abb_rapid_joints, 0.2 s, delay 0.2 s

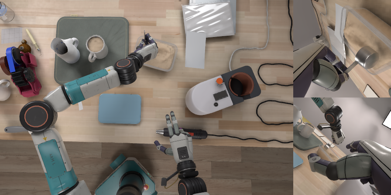R joints 141 5 -137 121 164 31 -25, 448 168 1085, 27 42 -87, 46 73 50, 85, tips 82 26 99, 24 124 108, 4 129 114, -8 29 64, -16 31 56. L joints -59 109 53 93 50 -37 -21, 631 513 1044, 46 73 -51, -74 63 24, 0, tips 15 -42 121, 21 -55 121, 3 -51 122, -13 -49 120, -28 -50 106. Torso joints 396. Camera 407 261 1957, 7 8 -99, 73 -69 0
T_ROB_R: MoveAbsJ [140.5,5.2,-136.8,121.0,164.0,30.7,-24.9], vmax, fine, tool0;
T_ROB_R: g_MoveTo 85.5;
T_ROB_R: Set_thumb [82.0,26.1,99.4];
T_ROB_R: Set_index [23.9,123.7,108.1];
T_ROB_R: Set_middle [4.2,129.3,114.0];
T_ROB_R: Set_ring [-7.7,29.0,64.5];
T_ROB_R: Set_little [-16.1,30.6,55.6];
T_ROB_L: MoveAbsJ [-59.2,109.1,52.9,92.8,50.2,-36.8,-21.4], vmax, fine, tool0;
T_ROB_L: g_MoveTo 0.0;
T_ROB_L: Set_thumb [14.9,-41.7,121.2];
T_ROB_L: Set_index [20.8,-54.6,121.0];
T_ROB_L: Set_middle [3.0,-51.3,122.4];
T_ROB_L: Set_ring [-12.5,-48.8,119.5];
T_ROB_L: Set_little [-27.8,-50.3,106.2];
Set_torso [396.5];

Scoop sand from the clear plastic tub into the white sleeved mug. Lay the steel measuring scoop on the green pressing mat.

T_ROB_R: MoveAbsJ [140.4,5.1,-136.8,121.0,164.0,30.8,-24.9], vmax, fine, tool0;
T_ROB_R: g_MoveTo 85.4;
T_ROB_R: Set_thumb [82.2,26.7,99.6];
T_ROB_R: Set_index [24.2,124.0,108.3];
T_ROB_R: Set_middle [4.3,129.5,113.9];
T_ROB_R: Set_ring [-8.8,29.1,63.8];
T_ROB_R: Set_little [-15.2,30.6,56.2];
T_ROB_L: MoveAbsJ [-61.1,111.6,47.6,92.5,36.3,-30.5,-2.7], vmax, fine, tool0;
T_ROB_L: Set_thumb [17.1,-70.9,103.9];
T_ROB_L: Set_index [19.7,-35.6,112.9];
T_ROB_L: Set_middle [4.5,-43.0,118.2];
T_ROB_L: Set_ring [-12.4,-46.7,118.3];
T_ROB_L: Set_little [-27.7,-50.3,106.5];
